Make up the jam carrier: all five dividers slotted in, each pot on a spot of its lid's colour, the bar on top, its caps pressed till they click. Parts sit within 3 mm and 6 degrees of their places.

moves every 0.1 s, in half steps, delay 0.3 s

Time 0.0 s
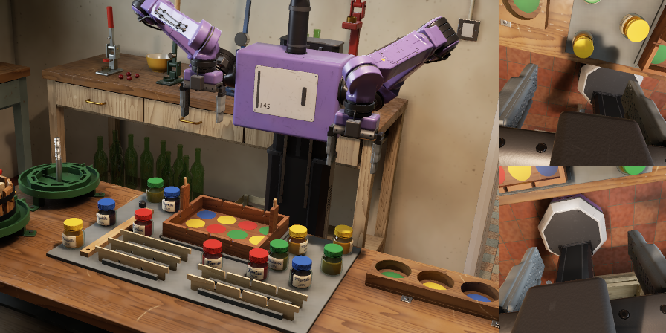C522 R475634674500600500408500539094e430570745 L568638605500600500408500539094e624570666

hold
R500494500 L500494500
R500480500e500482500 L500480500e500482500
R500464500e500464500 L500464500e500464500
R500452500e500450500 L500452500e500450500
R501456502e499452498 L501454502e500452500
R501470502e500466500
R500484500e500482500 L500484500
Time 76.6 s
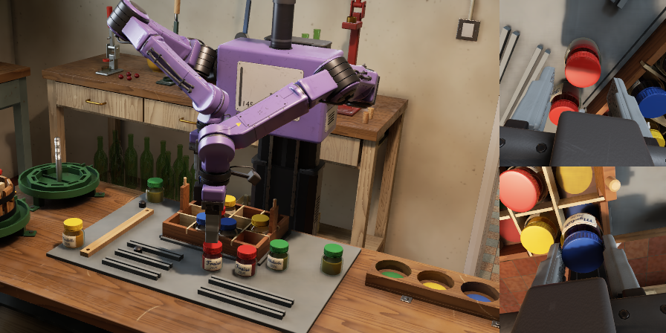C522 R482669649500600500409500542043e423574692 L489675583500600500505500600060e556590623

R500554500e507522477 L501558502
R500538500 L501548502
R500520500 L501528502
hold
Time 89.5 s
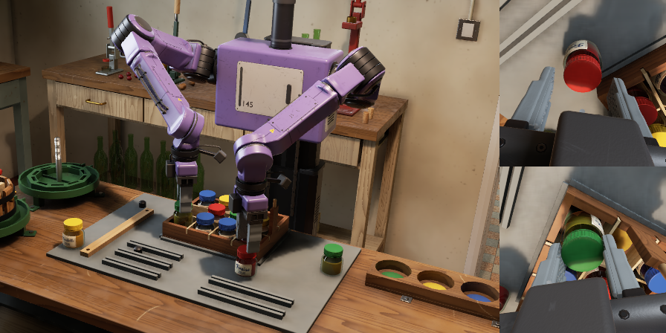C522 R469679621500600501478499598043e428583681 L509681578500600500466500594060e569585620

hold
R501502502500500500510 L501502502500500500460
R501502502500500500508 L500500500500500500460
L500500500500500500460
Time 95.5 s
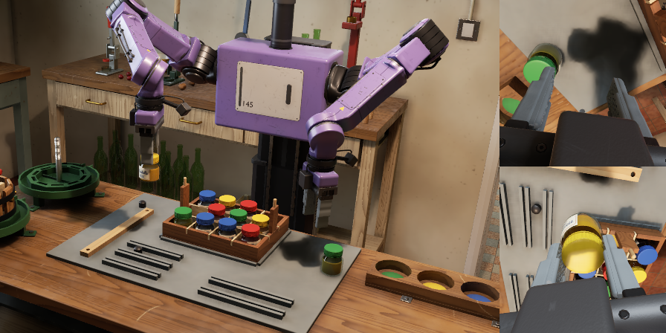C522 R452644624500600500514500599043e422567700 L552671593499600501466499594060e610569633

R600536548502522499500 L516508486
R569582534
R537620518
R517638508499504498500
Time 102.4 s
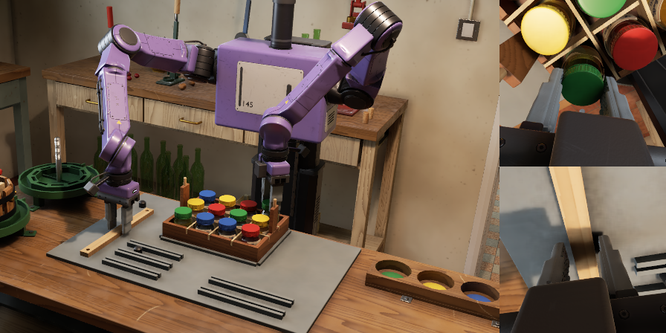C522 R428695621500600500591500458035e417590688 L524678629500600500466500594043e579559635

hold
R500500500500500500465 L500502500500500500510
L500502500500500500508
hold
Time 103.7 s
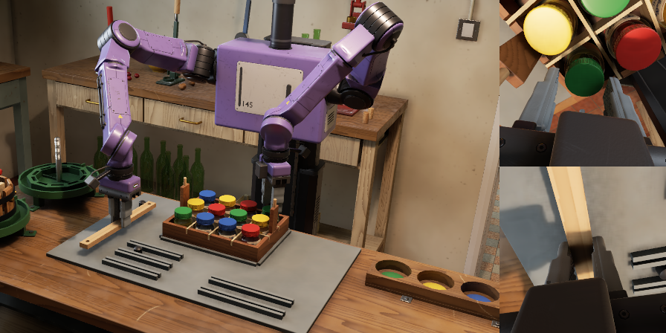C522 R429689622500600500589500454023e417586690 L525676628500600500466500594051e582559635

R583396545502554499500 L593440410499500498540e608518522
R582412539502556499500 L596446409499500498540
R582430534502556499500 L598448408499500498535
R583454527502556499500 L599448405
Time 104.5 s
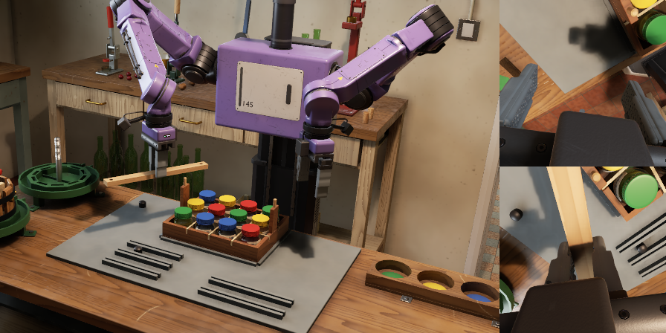C522 R454660635500600500549500413023e425562702 L550652604499600500466500594094e616561644

R586500495500556500500 L578462426
R585500489500556500500 L554474450
R585500484499556498500 L531486472
R585500478499554498500
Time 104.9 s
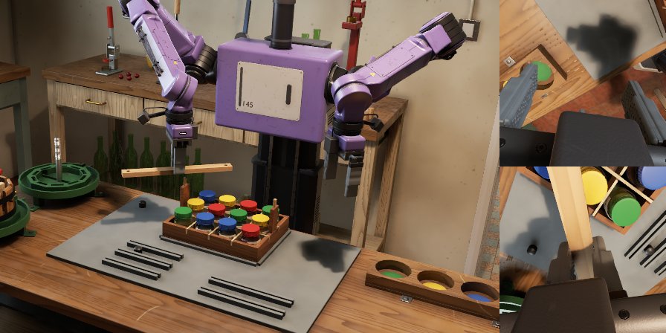C522 R466659636500600500523500403023e432560698 L564644591499600500466500594094e623565646

R586500471499554498500
R587502464500554500500
R587504459500554500500
R580506458500550500500
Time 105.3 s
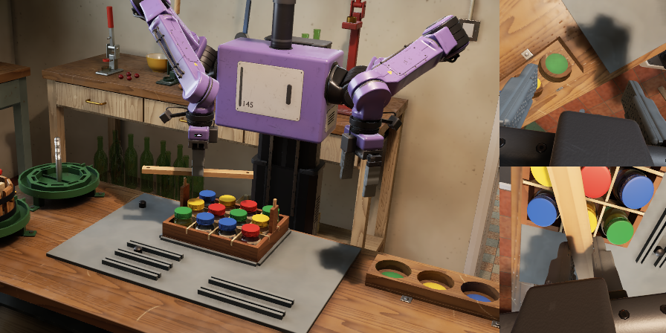C522 R478659634500600500497500400023e438559693 L569642586500600500466500594094e624566646

R568506461499542498500e563510464
R547504473499530498500e544508477
R526502485
hold
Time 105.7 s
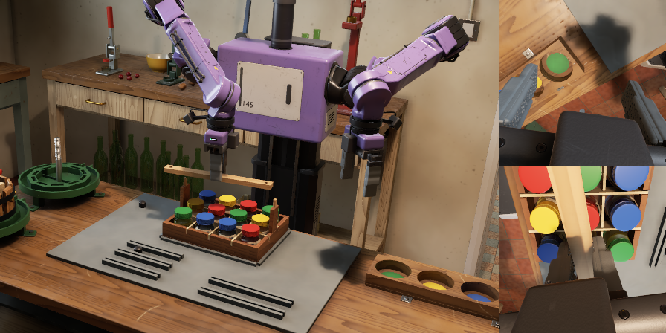C522 R492659628499600501467500406023e451560684 L569642586500600500466500594094e624566646

hold
hold
hold
R500510500
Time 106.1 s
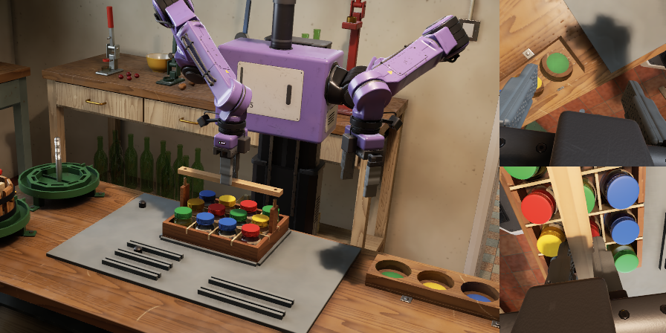C522 R496660625500600500457500410023e454561683 L569642586500600500466500594094e624566646

R500520500
R498528501
R498528501
R498526501
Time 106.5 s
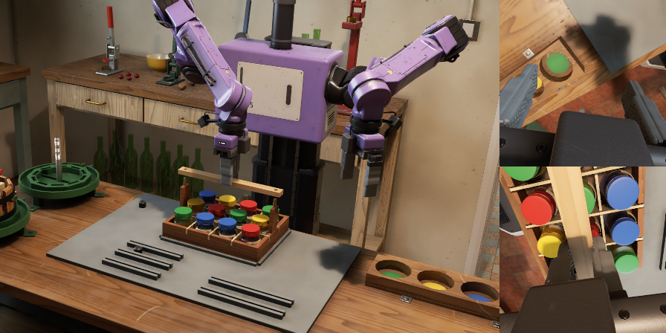C522 R496660625500600500457500410023e454561683 L569642586500600500466500594094e624566646

R500524500
R500518500
hold
hold
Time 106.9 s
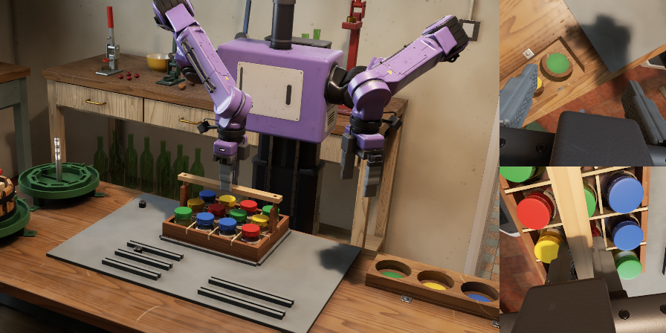C522 R496665625500600500457500410023e454563681 L569642586500600500466500594094e624566646

hold
hold
R500508500
R500516500500500500511
R500516500
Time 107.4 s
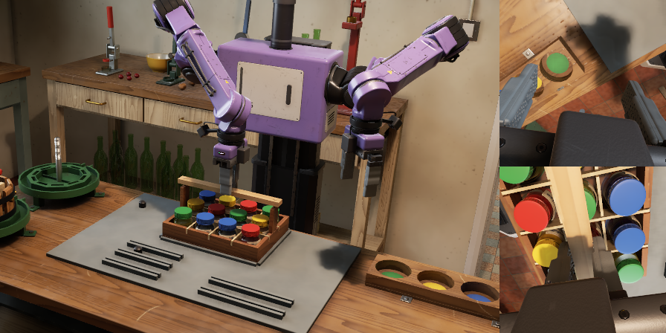C522 R496666625500600500457500410023e454564680 L569642586500600500466500594094e624566646

R500506500
R495476498
R483450492
R452448474
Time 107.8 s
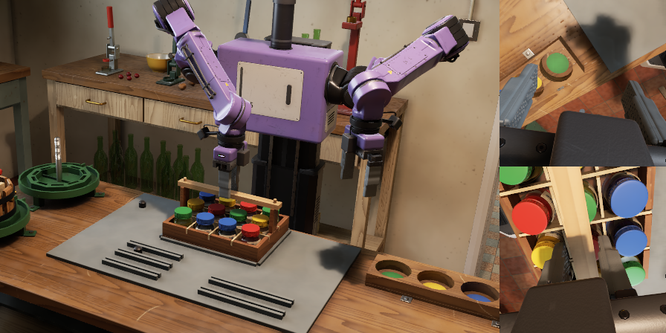C522 R496668625500600500457500410034e455565679 L569642586500600500466500594094e624566646

R420468456
R393500442
R381528434500500500497
R378546433
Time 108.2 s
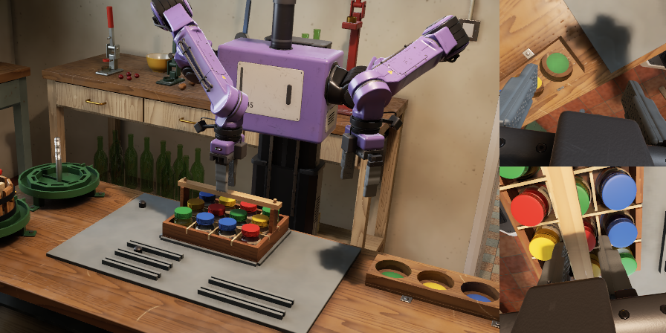C522 R491662622500600500457500410034e451563682 L569642586500600500466500594094e624566646

R379554435
R379556435
R379558435
R377558436e476570472
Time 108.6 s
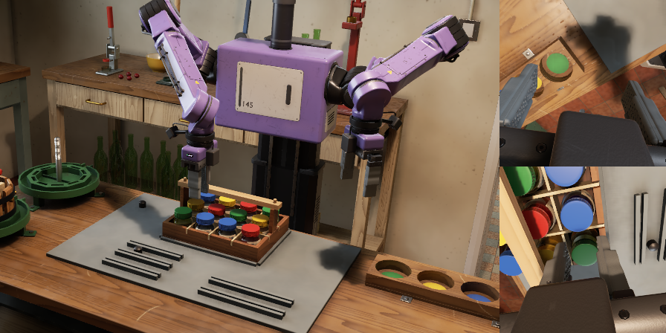C522 R474667612501600501457501410031e444570679 L569642586500600500466500594094e624566646

R379558435
R391552441
R408544450
R438530467
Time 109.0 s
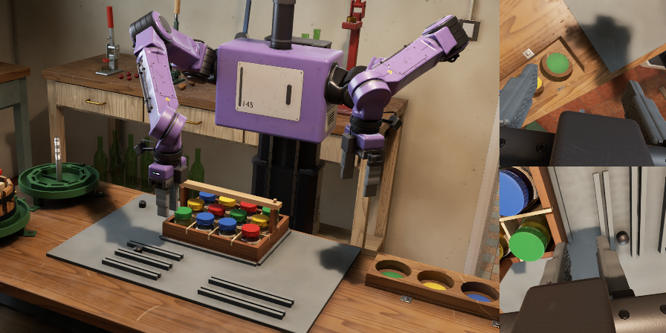C522 R458674604501600501457501410031e440578676 L569642586500600500466500594094e624566646

hold
hold
R496502497
hold
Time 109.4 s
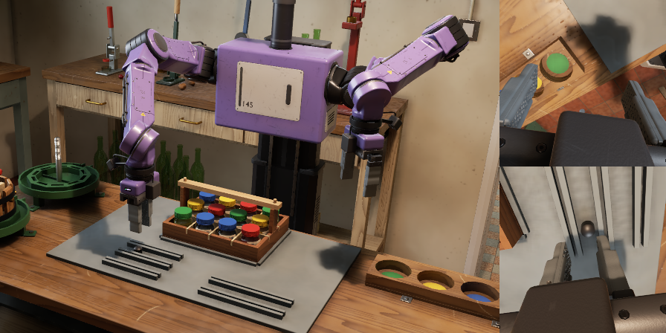C522 R444681597501600501457501410031e438589672 L569642586500600500466500594094e624566646

hold
R500522500
R500542500
R500562500
R500566500
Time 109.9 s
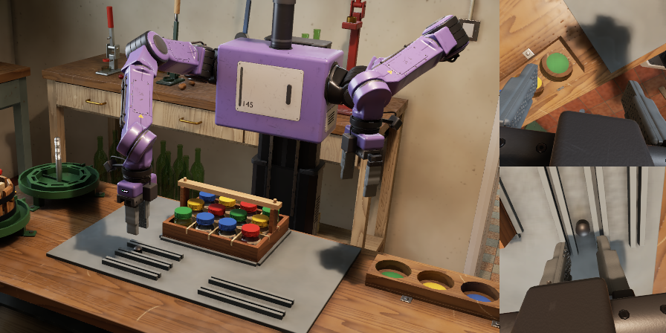C522 R443682596500600500457500410031e438590672 L569642586500600500466500594094e624566646

R500556500
R500540500
R500524500
hold
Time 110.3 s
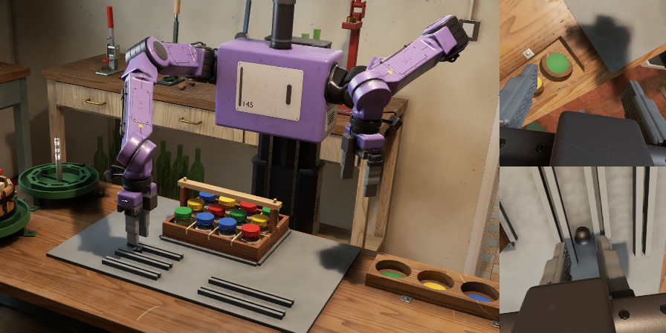C522 R443689596500600500457500410031e439595670 L569642586500600500466500594094e624566646

hold
hold
R500500500500500500469
hold
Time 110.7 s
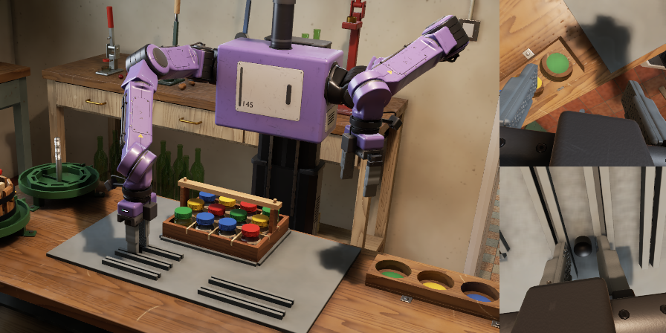C522 R444694596500600500457500410031e439598669 L569642586500600500466500594094e624566646

hold
hold
R500494500
R502466504
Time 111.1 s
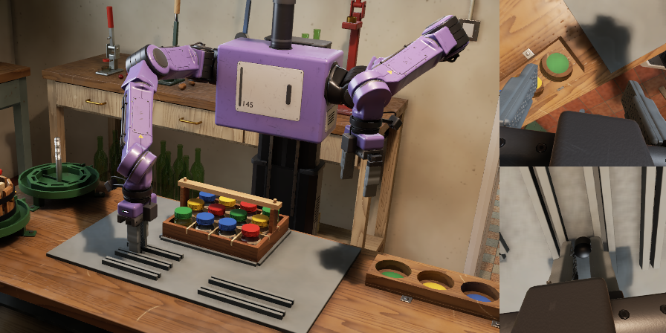C522 R443694596500600500457500410018e439598669 L569642586500600500466500594094e624566646

R505432511
R520408537
R536398567
R552400593e483374563
R562404608
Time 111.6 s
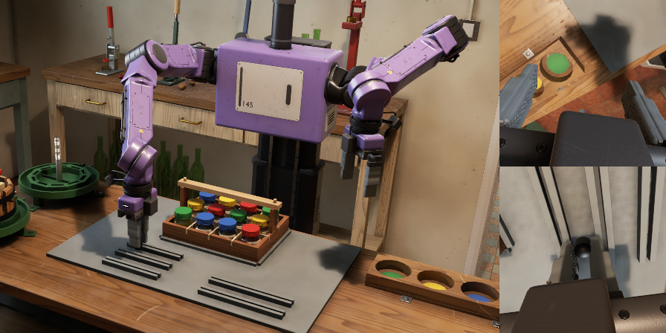C522 R444687597500600500457500410018e438592671 L569642586500600500466500594094e624566646

R566408617
R568412621
R567416623
R567422623
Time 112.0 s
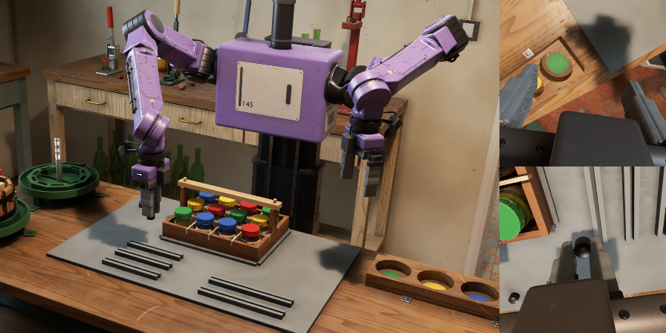C522 R452672611500600499457499410018e435574681 L569642586500600500466500594094e624566646

R564440618
R558460605
R541480574
R524492542
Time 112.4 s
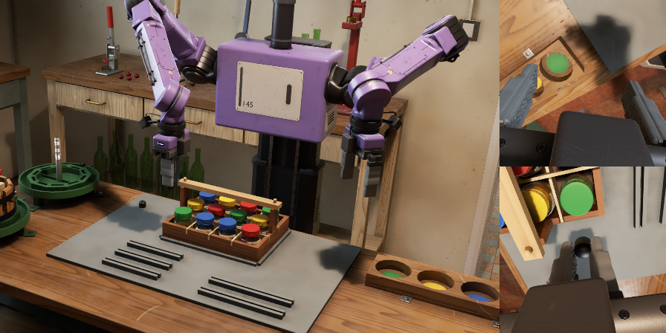C522 R461661627500600499457499410018e434563691 L569642586500600500466500594094e624566646

hold
hold
hold
hold
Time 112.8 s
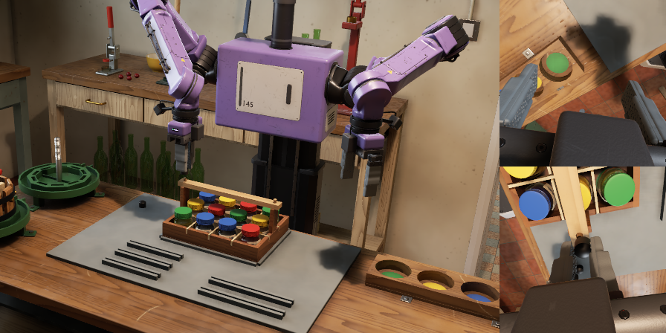C522 R467658638500600500457500410018e435556700 L569642586500600500466500594094e624566646

R501510502500484500500
R501520502500468500500
R501526502500454500500e496512486
R498526501500450500500
R498520501498448501500
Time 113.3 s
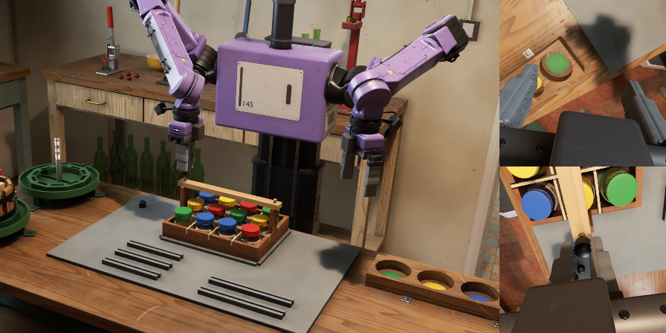C522 R467658638500600500460500408018e434557699 L569642586500600500466500594094e624566646

R500516500498450501500
R500510500500462500500
hold
R500502500500490500500
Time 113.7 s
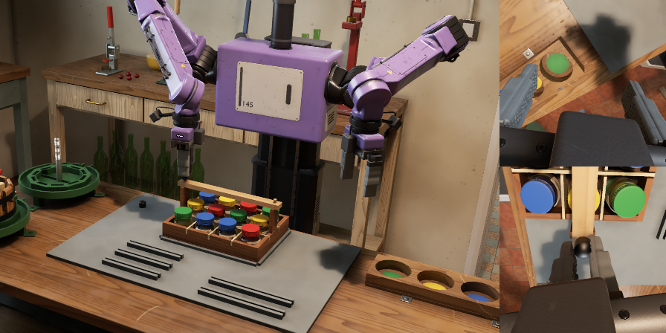C522 R467661639500600500481500402018e433558698 L569642586500600500466500594094e624566646

R500500500
hold
hold
R500500500500500500510
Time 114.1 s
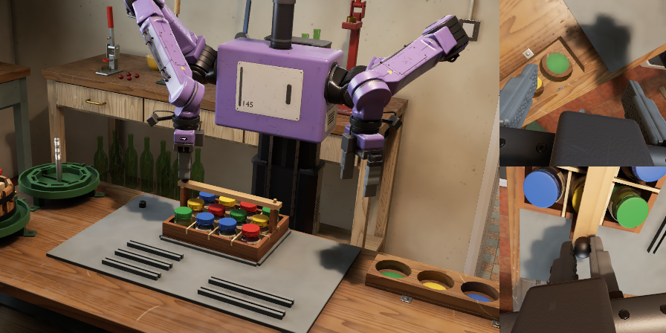C522 R467663639500600500498500400018e432559697 L569642586500600500466500594094e624566646

R500500500500500500508
hold
hold
R500494500
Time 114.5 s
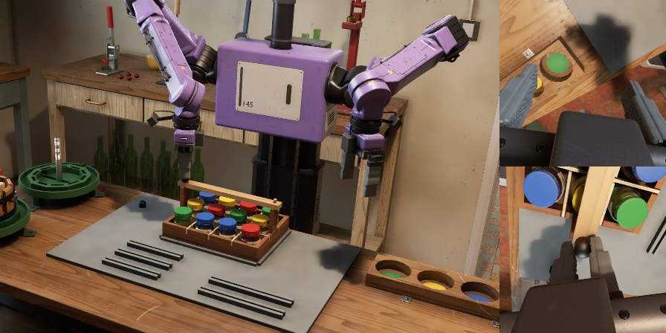C522 R467663639500600500498500400026e432559697 L569642586500600500466500594094e624566646

R500484500
R500480500
R500486500
R499496503
hold
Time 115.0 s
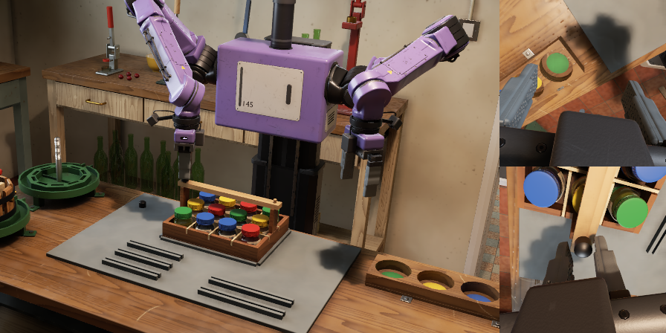C522 R468662639500600500498500400026e432559698 L569642586500600500466500594094e624566646

R500502500500500500474
hold
R500500500
hold
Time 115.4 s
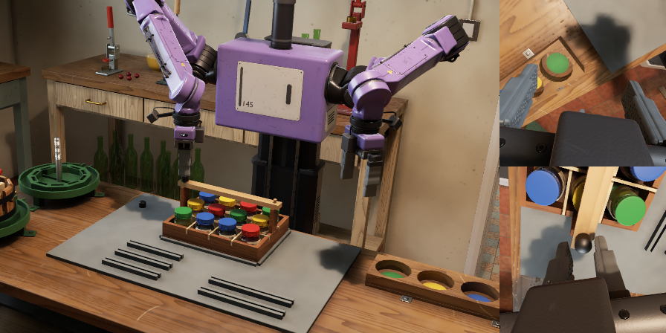C522 R467661639500600500498500400026e432558699 L569642586500600500466500594094e624566646

R500502500
R500516500
R500530500
R500530500
R498526501
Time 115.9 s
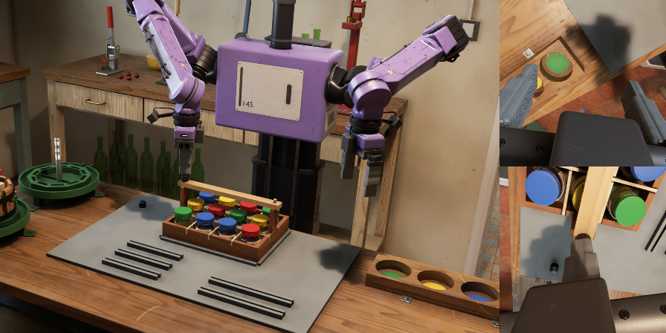C522 R467661639500600500498500400000e432559698 L569642586500600500466500594094e624566646

R498510501
R498496501502500499527
R498494501
R499498503502500499500
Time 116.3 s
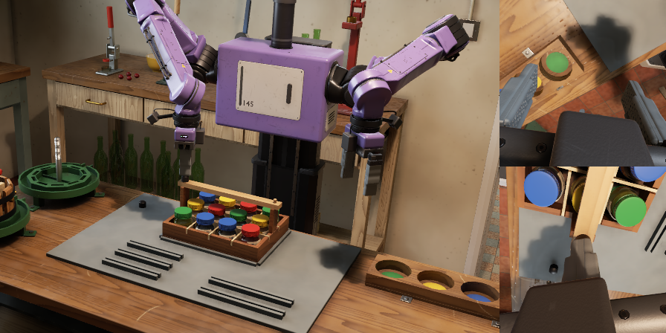C522 R468662639500600499498499400000e432559698 L569642586500600499466501594094e624566646

R501506502
R501520502
R500526500
R499522498
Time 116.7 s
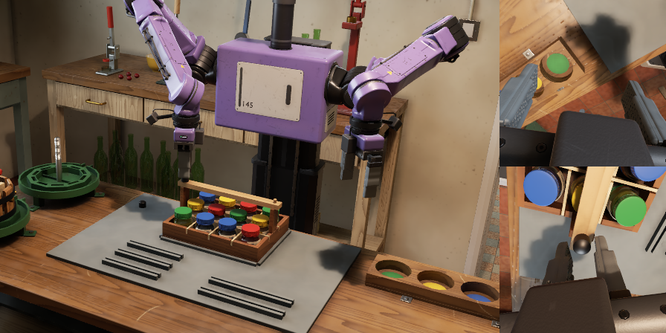C522 R467661638500600500498500400027e432559698 L569642585500600500466500594094e624566646

hold
hold
hold
R501500502500500500473
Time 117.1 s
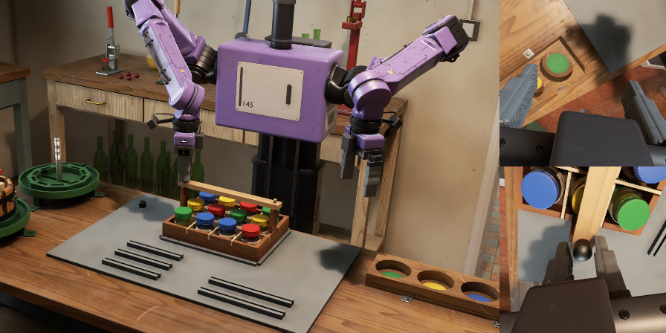C522 R467665638500600500498500400027e432560697 L569642586500600500466500594094e624566646

hold
hold
hold
R500500500
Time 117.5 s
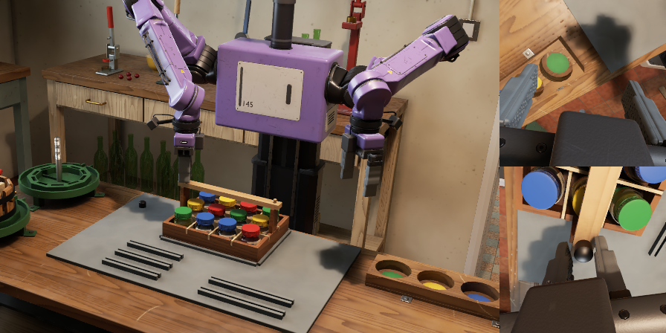C522 R467665639500600500498500400019e432560696 L569642586500600500466500594094e624566646

hold
R500498500
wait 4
R500498500500500500513
hold
hold
hold
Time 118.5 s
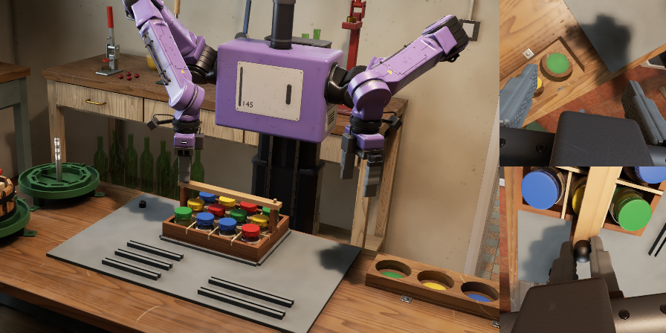C522 R467665639500600500498500400019e432560696 L569642586500600500466500594094e624566646

R498484501
R495458504
R477448517
R452460538e473478566
R427492556500502500500
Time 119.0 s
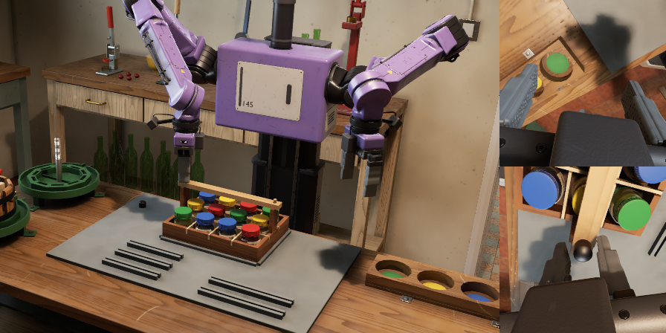C522 R467665639500600500498500400032e432560697 L569642586500600500466500594094e624566646

R413532565
R412564566500502500503
R415584564500502500500
R417592563
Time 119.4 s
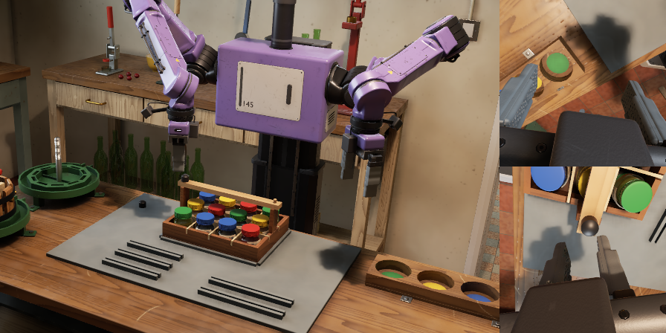C522 R462658643500600500498500400032e429557705 L569642586500600500466500594094e624566646

R420594564501502502500
R422588561
R431578555501502502500
R448560540500502500500
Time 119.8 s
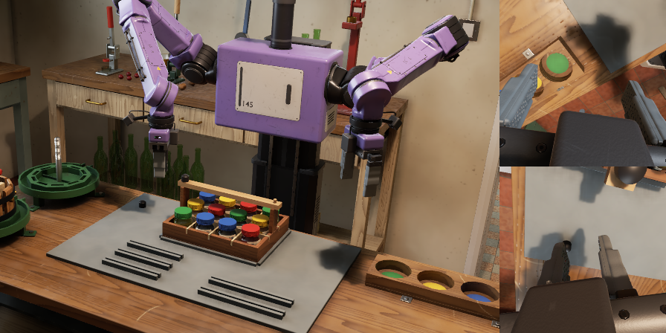C522 R449669652500600500497500400035e421560711 L569642586500600500466500594094e624566646

R468538526
hold
hold
hold
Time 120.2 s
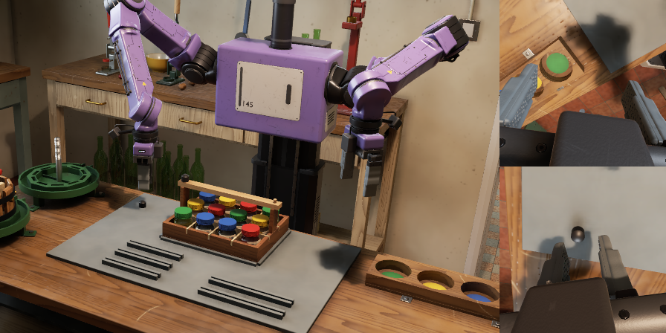C522 R437682661500600500496500400035e416565714 L569642586500600500466500594094e624566646

hold
hold
R502520499
R502542499e505514463
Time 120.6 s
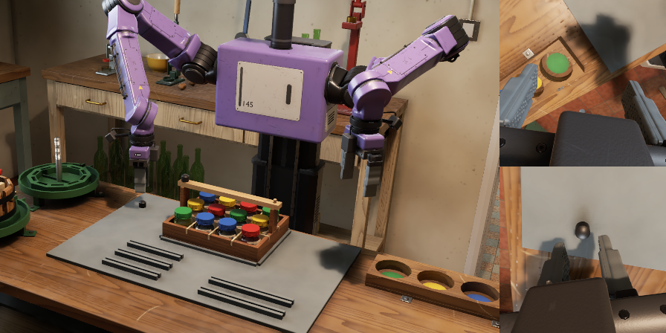C522 R436684662500600500495500400035e415566714 L569642586500600500466500594094e624566646

R502560499
R502566499
R500556500
R500540500
R501522502
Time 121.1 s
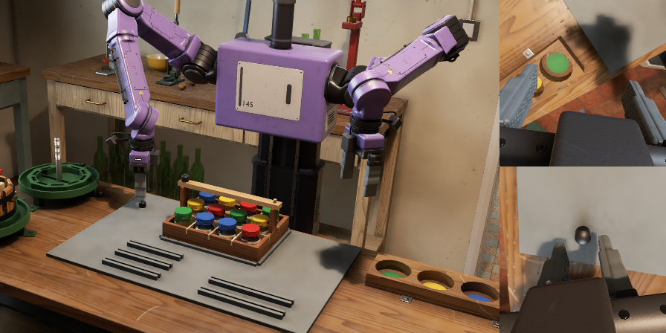C522 R436690662500600500495500400035e416568708 L569642586500600500466500594094e624566646

hold
R500504500
hold
hold
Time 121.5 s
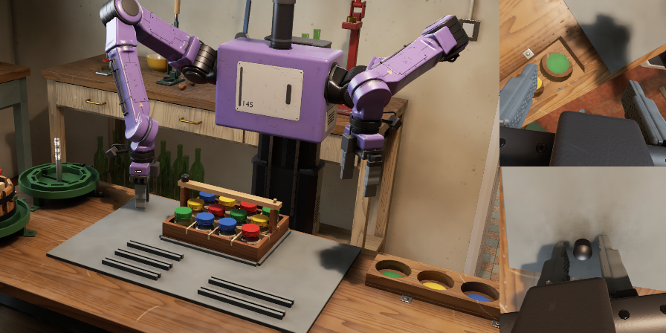C522 R436696662500600500495500400035e416571704 L569642586500600500466500594094e624566646

R500500500500500500465
hold
hold
hold
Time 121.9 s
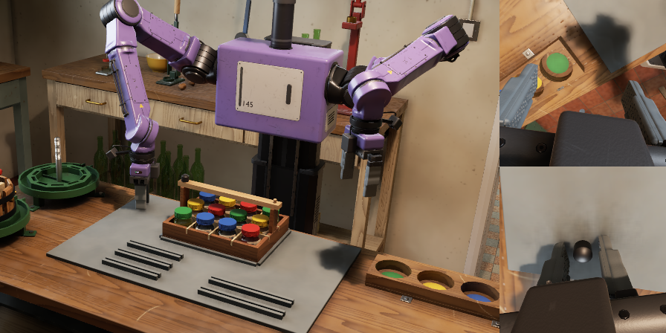C522 R436696662500600500495500400035e416571704 L569642586500600500466500594094e624566646

R500494500
R504468498
R511436495
R532406483
R556392469
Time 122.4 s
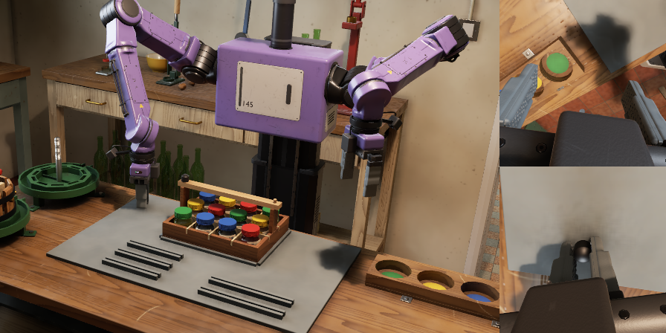C522 R436696662500600500495500400019e416571705 L569642586500600500466500594094e624566646

R577388457
R592388450
R597390448
R599392447
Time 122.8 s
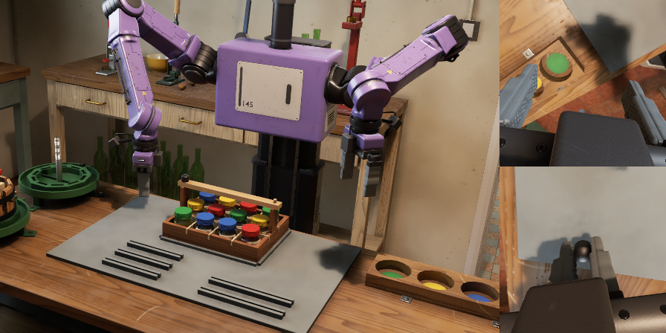C522 R441683659500600499495499400019e418564710 L569642586500600500466500594094e624566646

R602398445e553466477
R609408440
R617434434
R628462429
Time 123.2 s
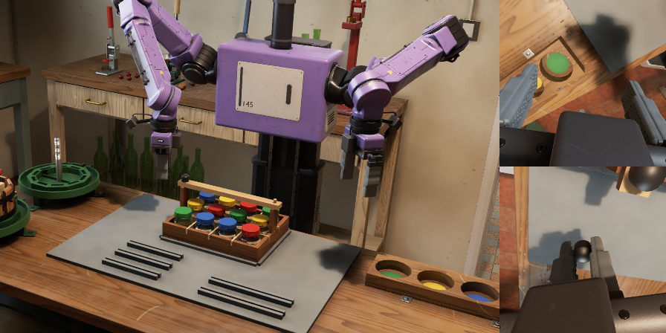C522 R455666651499600500495500400019e425558709 L569642586500600500466500594094e624566646

R633488426
R637502425
R639510424
R639512424e600532411
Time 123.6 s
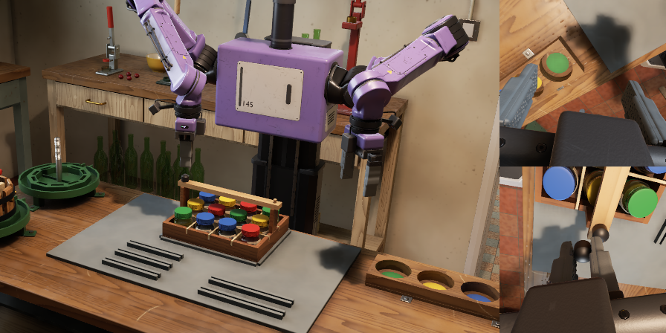C522 R470656643499600500495500400019e433556702 L569642586500600500466500594094e624566646

R639512424
R638512422
R638512422
R636514423
